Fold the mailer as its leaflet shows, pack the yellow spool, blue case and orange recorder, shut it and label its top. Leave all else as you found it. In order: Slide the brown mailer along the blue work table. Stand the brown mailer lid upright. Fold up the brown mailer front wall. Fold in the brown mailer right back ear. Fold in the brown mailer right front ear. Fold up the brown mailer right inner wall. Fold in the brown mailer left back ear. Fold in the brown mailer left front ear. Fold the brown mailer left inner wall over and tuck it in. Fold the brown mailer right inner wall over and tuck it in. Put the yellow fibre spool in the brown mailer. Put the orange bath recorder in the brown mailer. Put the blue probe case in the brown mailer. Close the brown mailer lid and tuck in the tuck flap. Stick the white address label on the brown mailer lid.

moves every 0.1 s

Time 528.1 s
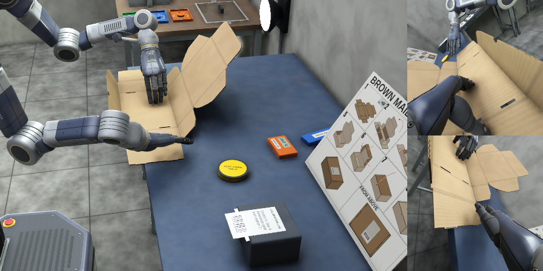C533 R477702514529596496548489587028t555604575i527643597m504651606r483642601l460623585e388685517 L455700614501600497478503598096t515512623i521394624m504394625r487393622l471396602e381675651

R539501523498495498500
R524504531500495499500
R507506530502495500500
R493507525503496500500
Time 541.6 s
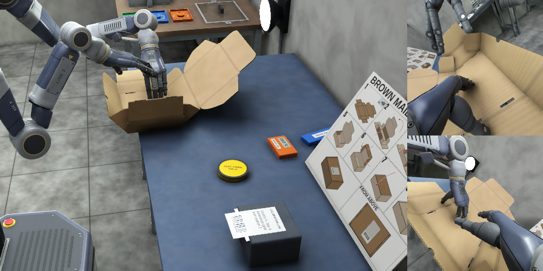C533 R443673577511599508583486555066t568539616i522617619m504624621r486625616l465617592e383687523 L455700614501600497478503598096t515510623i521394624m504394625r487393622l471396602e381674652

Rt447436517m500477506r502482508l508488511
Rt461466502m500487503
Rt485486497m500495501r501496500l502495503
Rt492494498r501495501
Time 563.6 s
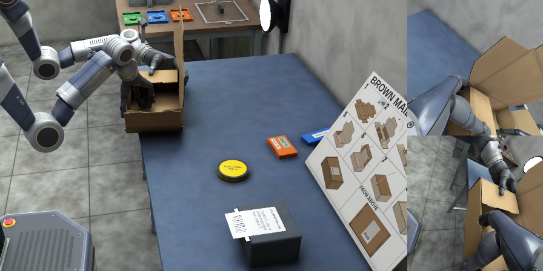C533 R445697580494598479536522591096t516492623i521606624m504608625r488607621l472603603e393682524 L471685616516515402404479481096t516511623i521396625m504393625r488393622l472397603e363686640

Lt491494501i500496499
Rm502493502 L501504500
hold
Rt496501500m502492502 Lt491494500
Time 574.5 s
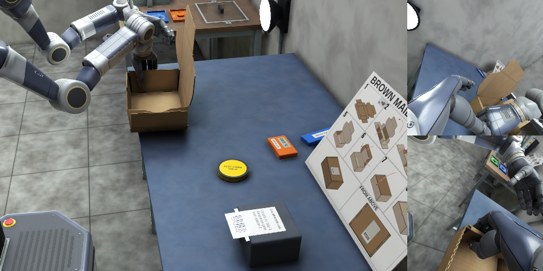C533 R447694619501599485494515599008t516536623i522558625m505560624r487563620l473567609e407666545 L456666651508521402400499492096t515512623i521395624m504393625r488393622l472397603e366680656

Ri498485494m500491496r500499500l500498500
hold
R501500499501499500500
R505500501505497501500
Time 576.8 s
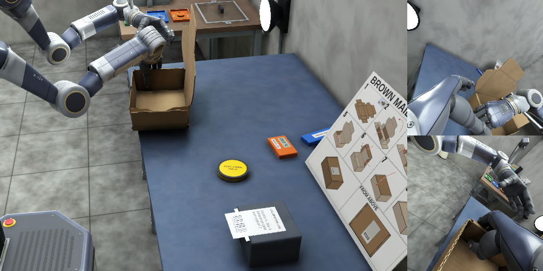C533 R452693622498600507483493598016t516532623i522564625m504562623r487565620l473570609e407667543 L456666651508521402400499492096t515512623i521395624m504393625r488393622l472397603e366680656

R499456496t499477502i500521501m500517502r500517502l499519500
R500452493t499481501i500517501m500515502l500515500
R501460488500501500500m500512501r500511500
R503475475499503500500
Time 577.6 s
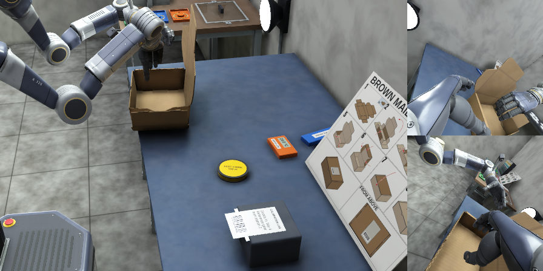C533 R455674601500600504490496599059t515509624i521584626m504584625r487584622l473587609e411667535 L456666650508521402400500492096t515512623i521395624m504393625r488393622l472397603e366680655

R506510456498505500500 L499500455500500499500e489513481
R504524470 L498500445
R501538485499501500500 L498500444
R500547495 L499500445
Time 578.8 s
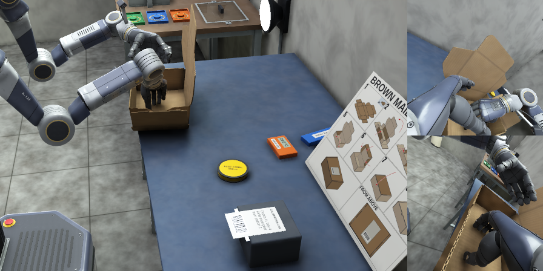C533 R457700587500600501495499600060t515509624i521584626m504584625r487585622l473587609e401677526 L456667615508521402400500492096t515512623i521395624m504393625r488393622l472397603e358688639

L500518495
L499519495
L499514497
Rt499501500 L500511499
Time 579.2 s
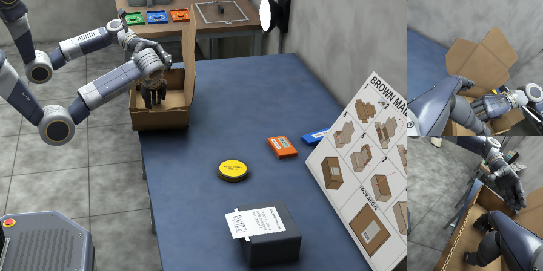C533 R457700587500600501495499600060t515509624i521584626m504584625r487585622l473587609e401677526 L456673613508520402400501492096t515512623i521395624m504393625r488393622l474397603e356689637

L500512499
L500514499l496498499
L500516499l494498499
L500515499r498500500
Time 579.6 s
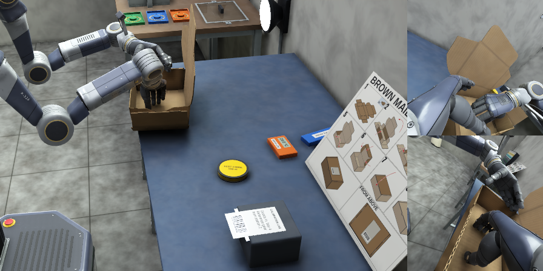C533 R457700587500600501495499600059t514510624i521584626m504584625r487585622l473587609e401677526 L456676614509522403400505492096t515512623i521395624m504393625r491393622l480396602e356689636

Rt501501501 Lr498500500
L501512498498500506500l490499500
Lr498500500l488499500
Rt501500500 L500511499r499500500l487498500
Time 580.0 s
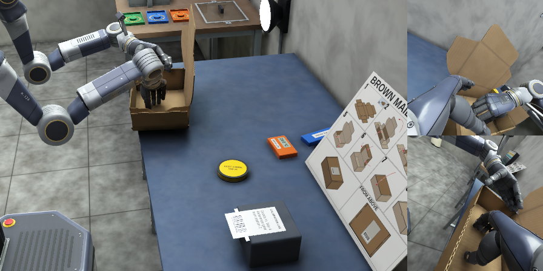C533 R457700587500600501495499600059t514510625i521584626m504584625r487585622l473587609e401677526 L456676614510523403401505491096t515512623i521395624m504393625r491393622l480397602e356689636

Ll485498500
L500508499l484498500
Rt502500500 L501493500r499500500l482497499
L501479504l482497499
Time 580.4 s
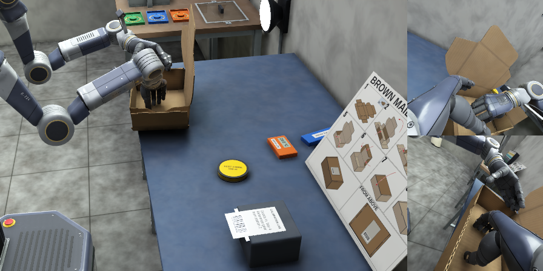C533 R457700587500600501495499600059t515509624i521584626m504584625r487585622l473587609e401677526 L456673613509523403400503492096t515512623i521395624m504393625r490393622l471395602e356689636

L499478518497499504500r498500500l485497498
L497485533499498502500l494499499e505494516
L495492543500498501500l506502501
Rt499501500 L494496549501498500500r499500500l509503502
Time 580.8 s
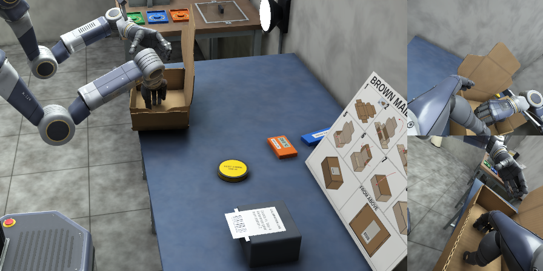C533 R457700587500600501495499600060t516509624i521584626m504584625r487585622l473587609e401677526 L455668629511522403401500489096t515512623i521395624m504393625r489393622l465394602e358687643

L496498549501498500500r499500500l509502501
L502499545502498500500
L517500533
L532501519
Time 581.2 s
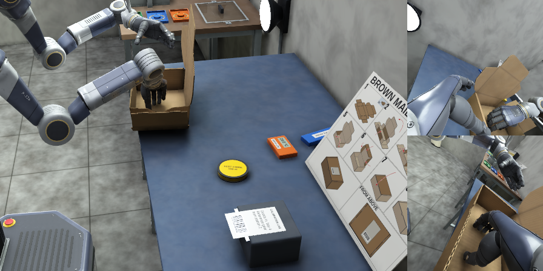C533 R457700587500600501495499600060t515509624i521584626m504584625r487585622l473587609e401677526 L459668646513524404401501487096t515512623i521395624m504393625r488393622l472395602e363682651

L539502504
L536501492501498500500
Rt499502500i501501499 L524501476501497501500
Rt499502501 L509500464502497501500e495508488
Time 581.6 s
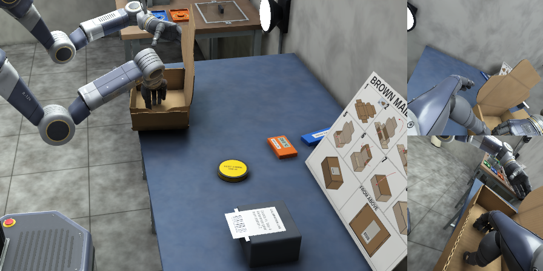C533 R458700587500600501495499600060t516509624i521584626m504584625r487585622l473587609e401677526 L472669643514525404401500485096t515512623i521395624m504393625r488393622l472395602e372678654

Ri500501500 L492499470
L480499484500498500500
Rt499502500 L474500491500499500500
Ri500499500 L472500490
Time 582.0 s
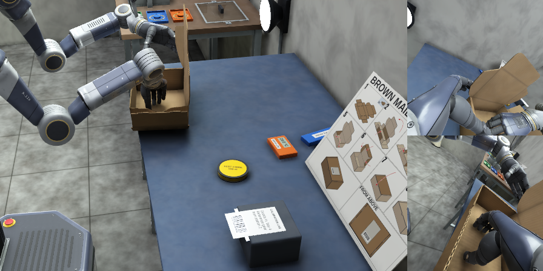C533 R457700587500600501495499600060t515509625i521585626m504584625r487585622l473587609e401677526 L464669634517526405402500483096t515512623i521394624m504393625r488393622l472395602e365683648

Rt499502500 L474500485
L478499479
Rt498502500 L484500473i501502501
L490500468
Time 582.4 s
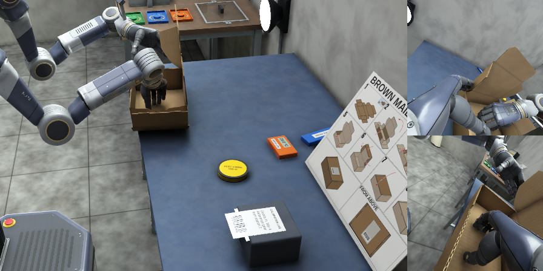C533 R457700588500600501495499600060t515509625i521584625m504584625r487585622l473587609e401677526 L456669626518526405402500482096t515512623i520391623m504392625r488393622l472395602e357688641

L497499467i501504502m501502501
L504499468
Rt499503499 L511500470i501504502
L515500473
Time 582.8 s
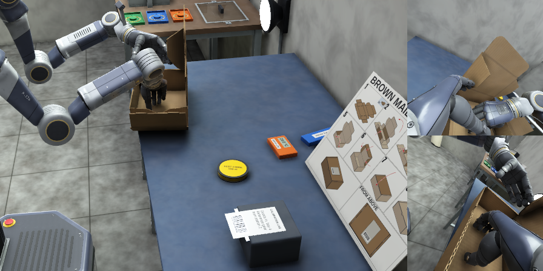C533 R457700587500600501495499600061t513508624i521584625m504584625r487585622l473587609e401677526 L459669613517526405402500483096t515512623i521394624m505394626r488393622l472395602e356689637

L511500483i501504501
Rt502504500 L502500497
L492498516i500498500
R498499500 L484495531i500495499
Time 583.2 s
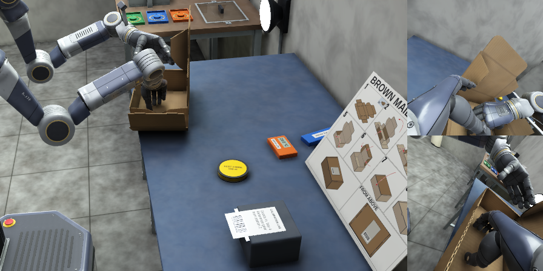C533 R458700587500600501495499600060t513509624i521584625m504585625r487585622l473587609e401677526 L459668615516526405401500483096t515512623i521399626m505394626r488393622l472395602e357688637

R498481500t503504501 L483495539i500494498m499499499
R499460500 L484495540i500496499e499497513
R499448500t501499500 L485495540502501500500i500498499
R499448498t500498500 L487496540506501500500
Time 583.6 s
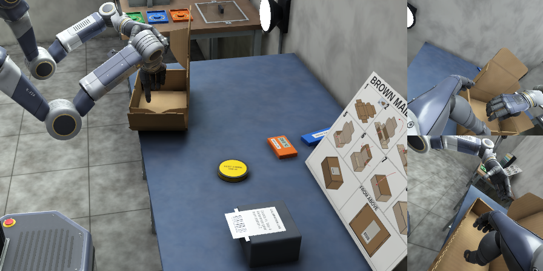C533 R457683587500600502495498600058t516511624i521584625m504585625r487585622l473587609e405674527 L452666633516528405401500483096t515512623i521394624m504393625r488393622l472395602e356687642

R500451492501501500500 L488498538510502501500
R501456482503503500500t500498500 L489498533513504501500
R502469467506505500500 L493498514514507497500
R503483454508506500500 L498498495513509493500
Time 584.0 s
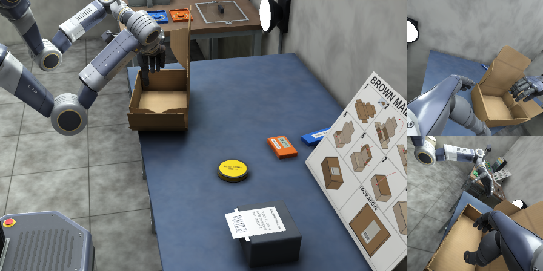C533 R458667578501600508501492600060t515509624i521584625m504585625r487585622l473587609e411669526 L448667644510545411401505491096t515512623i521394624m504393625r488393622l472395602e359684651

R504492447509507500500e493509472 L501498485513511491500
R504494446509507500500e493507463 L502497484513511491500
R504495447509506500500e492505458 L501498485512510491500
R504496448509506500500e490503457 L500498486512510490500
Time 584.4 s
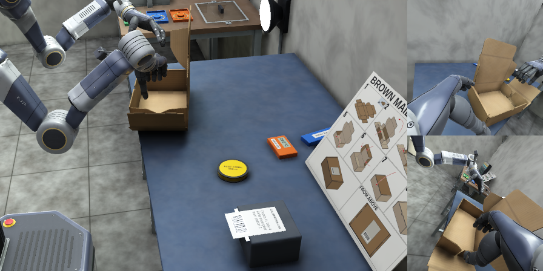C533 R461665555503598522511478597060t515509624i521584625m504585625r487585622l473587609e407673511 L449666638504560420402518509096t515512623i521394624m504393625r488393622l472395602e362682653

R503498448508505499500e488501457 L500498486512511490500
R503499448507504499500e487500462 L500498486512511491500
R503501448507504499500e487499467 L501498486512511491500
R503502449507504499500e486498470 L501498486512510490500
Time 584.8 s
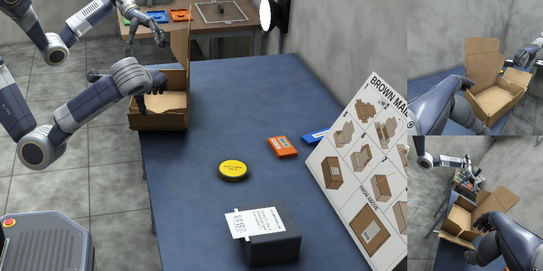C533 R463664533506594533517467593060t515509624i521584625m504585625r487585622l473587609e401673494 L450666633501574432409528530096t515512623i521394624m504393625r488393622l472395602e365680655

R503508454507504499500e485499475 L500497486512510490500
R502516462506503499500 L499498486512511491500
R501529479 L500499487512511491500
R500537494 L500499487512510491500
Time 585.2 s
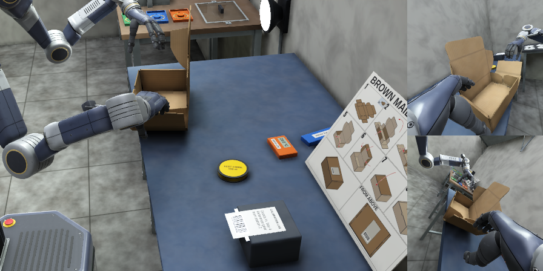C533 R464674520508592539519460590060t515509624i521584625m504585625r487585622l473587609e395675488 L450666627502585447420533549096t515512623i521394624m504393625r488393622l472395602e369678656

R499527501 L500499486512510491500
L499499486512511491500
L499499485513511491500
L500499484513511491500
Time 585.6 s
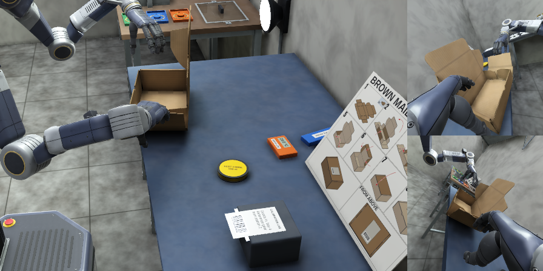C533 R464678520508592539519460590060t515509624i521584625m504585625r487585622l473587609e393677489 L450666621507593464433531568096t515512623i521394624m504393625r488393622l472395602e372676657

L501501483513511492500e510491505
R499500501 L503502481513511494500
L505505478513511497500
L507509474514511499500
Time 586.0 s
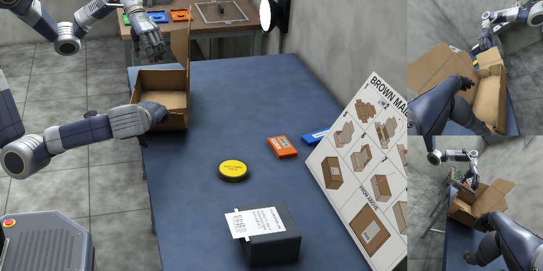C533 R464679520508592539519461590060t515509624i521584625m504585625r487585622l473587609e393677489 L453668613509598482449520583096t515512623i521394624m504393625r488393622l472395602e378672659

L510515470515510503500
L511522469514509506500
L508535478509506505500
L504547489504503502500
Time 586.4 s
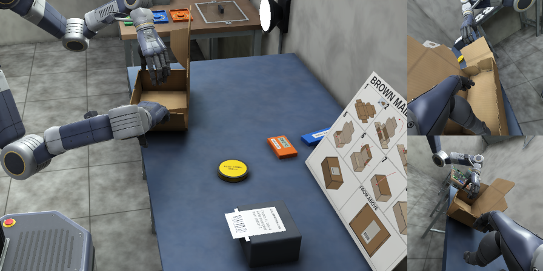C533 R464679520508592539519461590060t515509624i521584625m504585625r487585622l473587609e393677489 L457681603500600498458502591096t515512623i521394624m504393625r488393622l472395602e388667656

L500552496
L498549500e482517494
L499537501
L499523501
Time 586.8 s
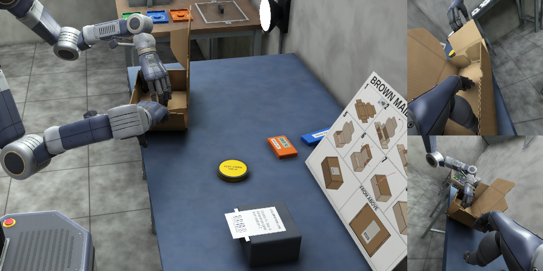C533 R464679520508592539519461590060t515509624i521584625m504585625r487585622l473587609e393677489 L457700602500600499458502591096t515512623i521394624m504393625r488393622l472395602e381674653

L499510500
Lm500500501
hold
Lt501500500
hold
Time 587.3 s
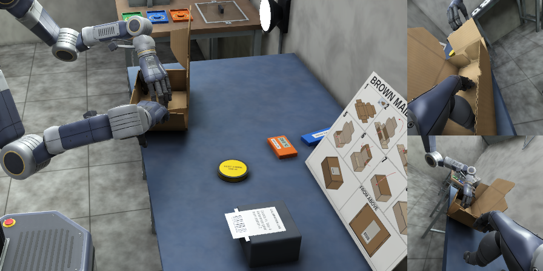C533 R464679520508592539519461590060t515509624i521584625m504585625r487585622l473587609e393677489 L457700602502600498458503591096t515513623i521394624m504394625r488393622l472395602e380675652

hold
Lm500500501
R500499501
Lt501499500
hold
Lt501498501
hold
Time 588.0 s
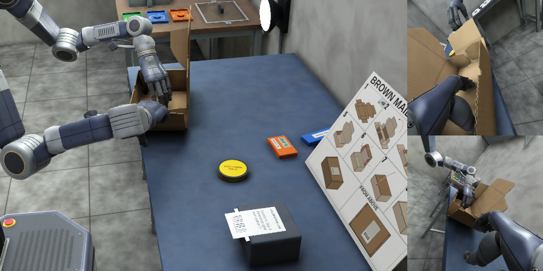C533 R464679521508592539519461590060t515509624i521584625m504585625r487585622l473587609e393677489 L457700602502600497458503591096t515513623i521394624m504394625r488393622l472395602e380675652

hold
hold
R492504509501504500500
R488507519502506499500
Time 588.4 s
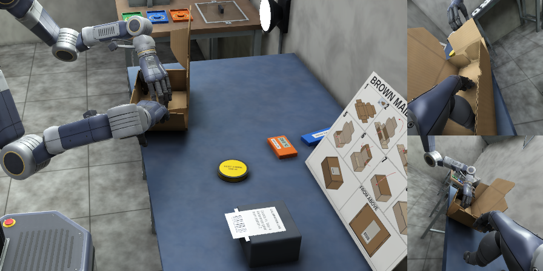C533 R463679522509592539521460589060t515509624i521584625m504585625r487585622l473587609e391678491 L457700602502600498458503591096t515513623i521394624m504394625r488393622l472395602e380675652

R496499528505499499500 Lm499499501
R507489534507489499500
R512487537507485499500
R511490538508486498500
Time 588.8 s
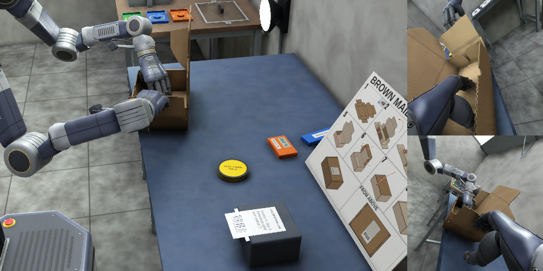C533 R464677536505588547511452587060t515509624i521584625m504584625r487585622l473587609e395678494 L457700602502600498458503591096t515512623i521394624m504394626r488393622l472395602e380675652

R506493535507491499500
R502495531504496500500
R500496529501499500500 Lt500498500m499499500
R500498528498500499500
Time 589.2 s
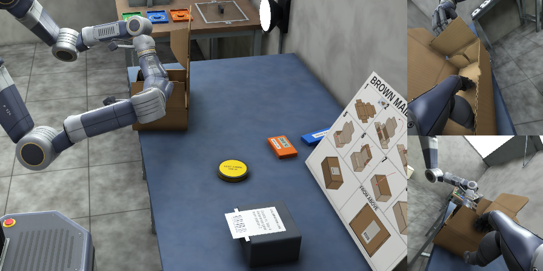C533 R466674551501585553503447585060t515509624i521584625m504584625r487585622l473587609e399676498 L457700602502600497458503591096t515512623i521394624m504394626r488393622l472395602e380675652

R500502527495501500500e504499504
R499505526493501500500i500501500 L499504500
R500507523488500500500
R500508520484500501500
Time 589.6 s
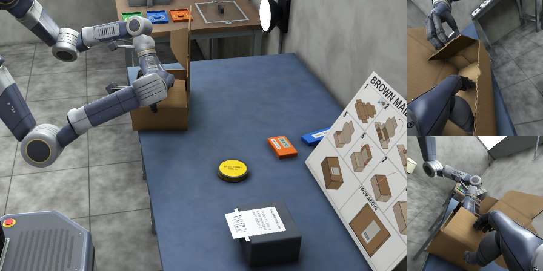C533 R466676561501590543504457590059t515509624i521582625m504584625r487585622l473587609e401675500 L457700602502600497458503591096t515512622i521394624m504393625r488393622l472395602e380675652

R500510517482500501500i500503500 Lt501497500
R499514514481500500500
R499517509480500500500i500503500 Lt501496501
R500519506481500501500i500501500 Lt501495502m499501501
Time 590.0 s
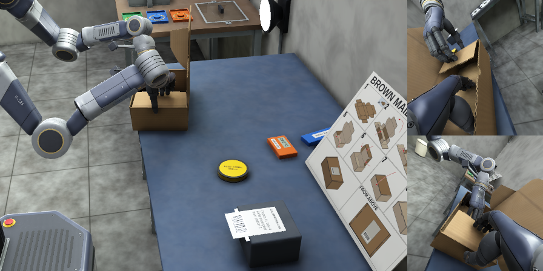C533 R466682566501599516504484599060t515509624i521585625m504583625r487585622l473587609e407671502 L457700603502600498458503591096t515512622i521394624m504393625r488393622l472395602e380675652

R500520504487500501500i500499500
R499519502493500500500m500501501
R499519501496500500500m500501501
R500518502497500500500 Lt500497500
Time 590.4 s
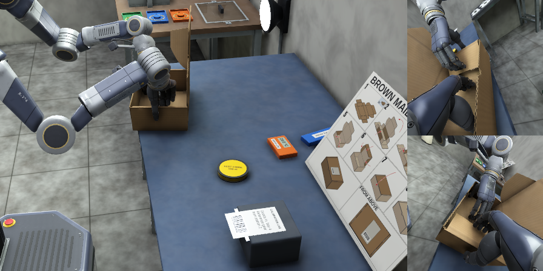C533 R466690567500600502504498600060t515509624i521584625m504585625r487585622l473587609e408670504 L457700603502600498458503591096t515511623i521394624m504393625r488393622l472395602e380675652

R500511501
Lm499502500
Rm500499500 Lt501496501
hold
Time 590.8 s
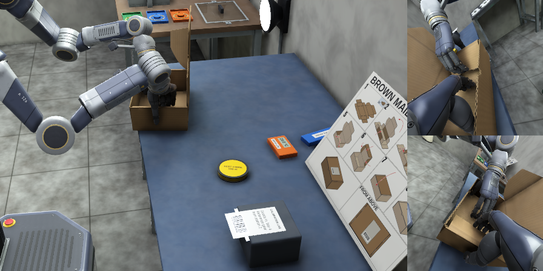C533 R466693567500600501504499600061t515509624i521584625m504586626r487585622l473587609e408671504 L457700603502600498458502591096t515511622i521394624m504393625r488393622l472395602e380675652

hold
Rm500498500
hold
Lt500496501m499503501
hold
Rt500501500r500499500
Rt500505500m500499500r500495500l500496500 Lm499503502
hold
Rt500505500r500495500l500496500
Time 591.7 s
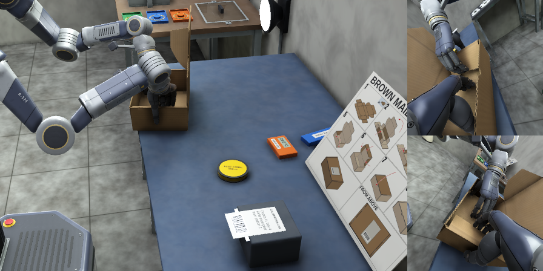C533 R466693567500600501504499600058t515512624i521585625m504586626r487581622l473583609e408671504 L457700602502600498458503591096t515511623i521394624m504393625r488393622l472395602e380675652

Rt500506500i500496500m500498499r500498500 Lm499503501
Rt500507500i500495500m500497499r500499500
Rl500499500
Rt500508499i500495500m500497500r500499500l500498500 Lm499503501
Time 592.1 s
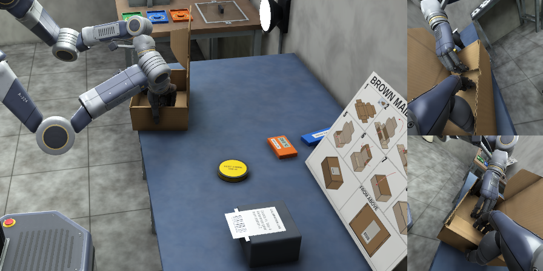C533 R466693567500600501504499600055t515513625i521582625m504584625r487581622l473581609e408671504 L457700602502600498458503591096t515511623i521394624m504393625r488393622l472395602e380675652

R500501499t500510499i500495500m500497500
R500501497t500511499i500494500m500497500
R500501497t500512499i500493500m500496500r500498500l499498500
R500501497t500512498i500492499m500495500l499497500
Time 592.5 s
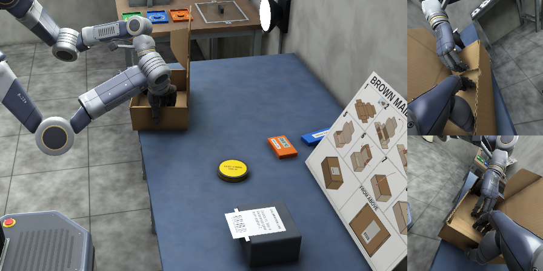C533 R466693566500600501504499600047t516518624i521579626m504580625r487579622l473579609e408671504 L457700602502600498458503591096t515511623i521394624m504394625r488393622l472395602e380675652

R500501497t500513498i499491499m500495500r500498500
R499501497t500514498i499491499m500495500r500498500l500497500 Lt501496501
R499501497t500514497i500491499m500495499r500498500l500497500
R500501498501500500500t501515497i500491499m500495499r500498500l500496500
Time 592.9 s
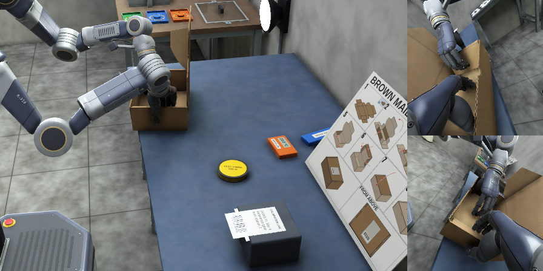C533 R466694564500600501504499600034t516525623i521573625m504575625r487577622l472575609e407672503 L457700602502600498458503591096t515511623i521394624m504394625r488393622l472395602e380675652

R500501498t501515497i500490498m500495499r500497500l500496500
R500501498t501516496i500490498m500496499
R500501498t500516496i500491498m500496500r500497499l500497500 Lm500503501
R499502499t500516496i500491498m500496500r500497499l500497500
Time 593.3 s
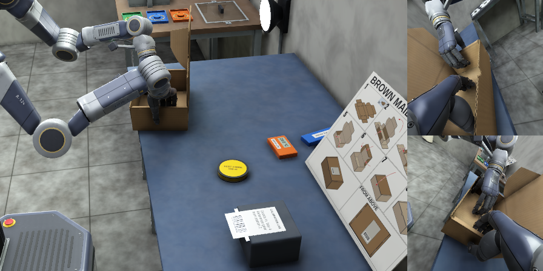C533 R466694563500600501504499600023t516531623i521568624m504570624r487573621l472571609e406672503 L457700602502600498458503591096t515511623i521394624m504394625r488393622l472395602e380675652

R499501499t500516496i499491498m500496500
R500501499t501517495i499490498m500496499r500498500l500497500
R500502498t501518494i500488497m500495499r500498500
R500502497t501518494i500487497m500494499r500498500l500497500
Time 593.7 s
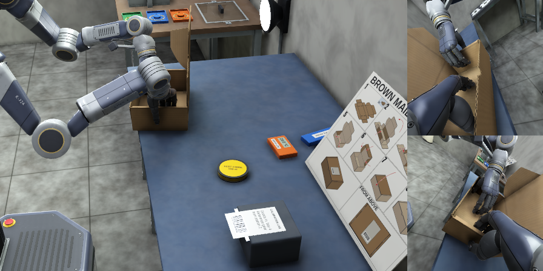C533 R466694562500600502504498600020t516533622i521568625m504569625r487571621l472568609e406672502 L457700602502600498458503591096t515510623i521394624m504393625r488393622l472395602e380675652

R500502497t501519493i500485496m500493498r500498500
R500502497502500500500t501520493i499484496m500492498r500498500 Lm499503500
R500502497505500500500t501521492i499483495m500491497r500498500l500499500
R500502497506501500500r500498500
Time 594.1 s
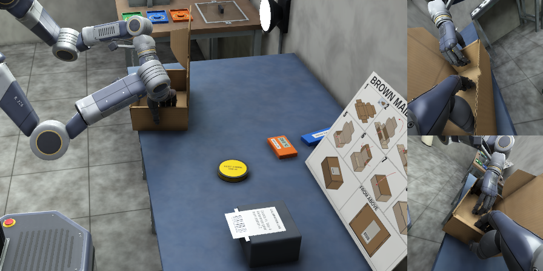C533 R466694562500600507504493600018t516535622i521567625m504568625r487569621l472566610e405673502 L457700602501600498458502591096t515510623i521394624m504393625r488393622l472395602e380675652

R500502497507501500500
R500501497506500500500i500482494m501491497r500497499l500497499
R500501497505500500500 Lm500504501
R500501498504501500500
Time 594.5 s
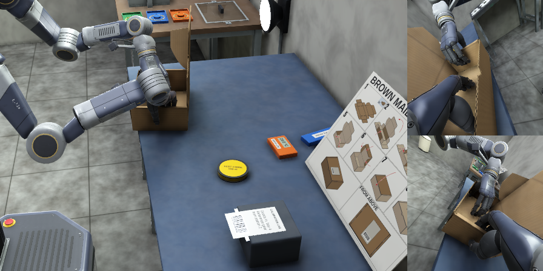C533 R466694562500599515504485599016t516536622i521567625m504568625r487569621l472566609e403675501 L457700602501600498458502591096t516510623i521394624m504393625r488393622l472395602e380675652

Lm499504502
Rt501518494i499484495 Lt500497501
hold
hold
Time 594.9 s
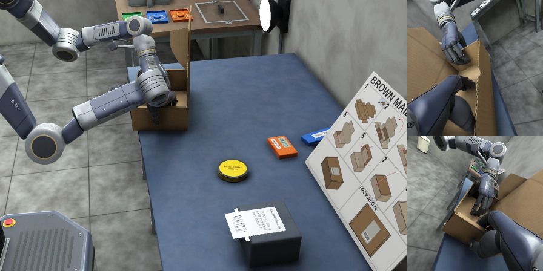C533 R466694561500599516504484599012t516537622i521564625m504565624r487567620l472566609e402675501 L457700602502600498458503591096t515510623i521394624m504394625r488393622l472395602e380675652

hold
Rt501518493i499484495m500492497r500498500l501497500 Lt500497500
hold
R500501500501500500500
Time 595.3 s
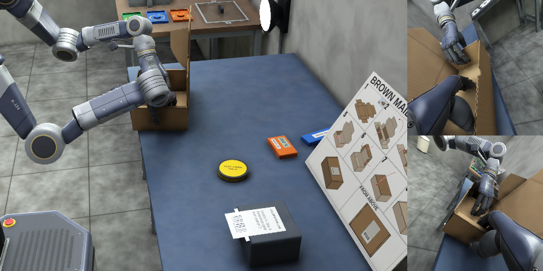C533 R466694561500599516504484599011t516537622i521562625m504564624r487566620l473565609e402675501 L457700602502600498458503591096t515510623i521394624m504394626r488393622l472395602e380675652

R500500500503500500500
R500500500504500500500 Lm500504501
R500500500
hold
